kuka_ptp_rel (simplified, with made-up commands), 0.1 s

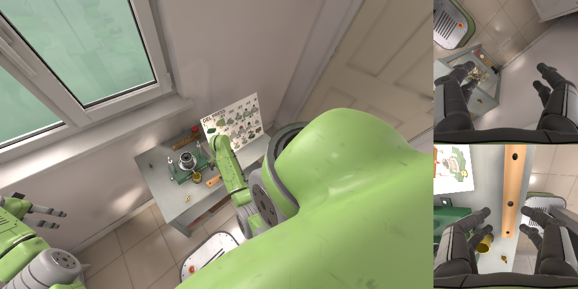R joints 18 -24 43 83 136 127 -66, 393 -294 71, 0 1 -100, -100 -7 0, 51, tips 18 -33 146, 18 34 147, -18 34 147, -18 -34 146. L joints 20 16 55 45 115 153 -39, 558 374 258, 0 0 -100, 69 73 0, 107, tips 18 62 147, 18 -61 147, -18 -62 147, -18 62 146. Torso joints 773. Base. Camera 91 -45 851, 47 -36 -80, -61 -79 0

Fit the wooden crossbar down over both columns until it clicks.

R: PTP_REL {A1 0.96, A2 0.27, A3 -0.74, A4 -0.27, A5 0.63, A6 -0.91, A7 0.90}
R: GRIP(51.3)
L: GRIP(108.0)
